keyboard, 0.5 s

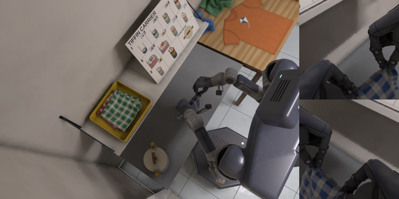R 126 1268 491, -21 95 -22, -92 -12 37, 0, tips 15 38 125, 22 50 126, 7 52 126, -10 43 56, -22 42 51. L 56 1267 412, 12 97 22, 56 12 -82, 0, tips 15 -37 125, 24 -49 125, 3 -47 124, -11 -43 56, -22 -42 51. Base. Camera 1484, -12 93 34, 99 13 0

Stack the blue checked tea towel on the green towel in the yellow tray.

R> a14 r6 w5 k1 q6 j1 L> a5 r5 s5 i1 q7
